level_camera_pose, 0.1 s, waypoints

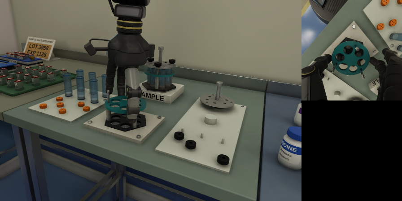R -56 230 561, -4 100 3, -30 -4 95, 110, tips 0 -71 176, 30 96 176, 0 63 178, -30 97 175. Camera 295, 2 37 93, 100 -4 0
R486558390496600503470496595110t500500500i500500500m500500500r500500500

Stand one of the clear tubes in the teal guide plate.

R486556390496600503470496595120t500497499i500523486m500507500r500517490
